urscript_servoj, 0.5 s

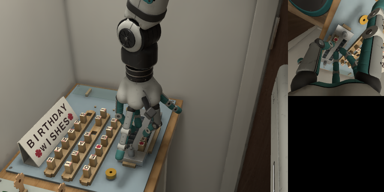R joints 20 34 127 0 19 3, 434 -139 78, 0 0 -100, 92 -39 0, 21, tips 0 -18 146, 108 -35 133, 11 15 146, -11 15 147, -108 -35 133. Torso joints 769. Base. Camera 235 445 597, 25 -78 -57, -95 -31 0
servoj([0.3565, 0.5921, 2.2162, -0.0042, 0.3323, 0.0462])
rq_move(222)
set_thumb([0.000, -0.018, 0.146])
set_index([0.108, -0.035, 0.133])
set_middle([0.011, 0.015, 0.146])
set_ring([-0.011, 0.015, 0.147])
set_little([-0.108, -0.035, 0.133])
set_torso([0.769])
set_base([0.000, 0.000, 0.0000])

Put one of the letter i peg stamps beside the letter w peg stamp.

servoj([0.1293, 0.6665, 2.0150, -0.0025, 0.4636, 0.2522])
rq_move(221)
set_index([0.111, -0.036, 0.130])
set_ring([-0.011, 0.015, 0.146])
set_little([-0.111, -0.036, 0.130])
set_base([0.000, 0.000, 0.0005])
